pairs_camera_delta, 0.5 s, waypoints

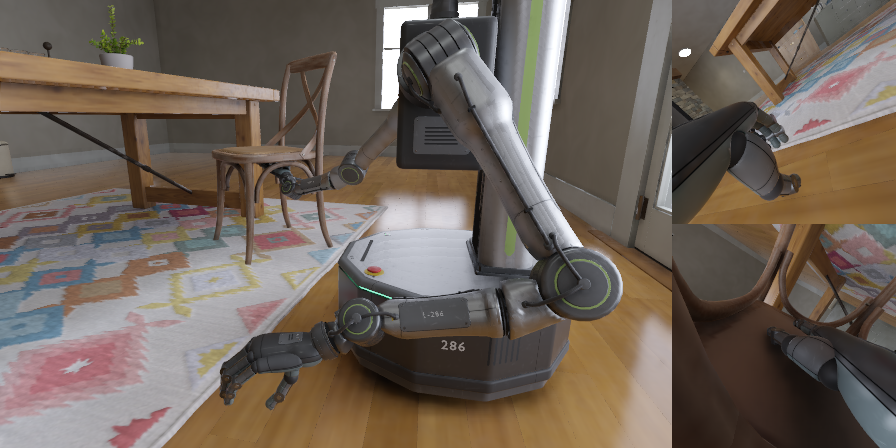R -260 -348 1840, -9 -99 10, -59 13 80, 60, tips 77 103 108, 41 174 111, 7 187 116, -27 169 120, -59 148 97. L -150 308 725, -43 88 22, 90 40 14, 55, tips 18 -19 148, 25 -92 149, 5 -92 149, -15 -93 145, -33 -95 130. Camera 613, 0 -97 -26

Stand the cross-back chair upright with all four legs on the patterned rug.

R: position x=+3 y=+16 z=+5 rotation rx=-0.8 ry=+0.8 rz=-0.9 grip=-2 thumb thumb_x=+4 thumb_y=+2 thumb_z=-4 index index_x=+0 index_y=+0 index_z=+0 middle middle_x=+0 middle_y=+0 middle_z=+0 ring ring_x=+2 ring_y=-1 ring_z=+1 little little_x=+0 little_y=-1 little_z=+1 | L: position x=+0 y=+0 z=+0 rotation rx=+0.0 ry=+0.0 rz=+0.1 grip=+1 thumb thumb_x=+0 thumb_y=+0 thumb_z=+0 index index_x=+0 index_y=+0 index_z=+0 middle middle_x=+0 middle_y=+1 middle_z=-1 ring ring_x=+0 ring_y=+0 ring_z=+0
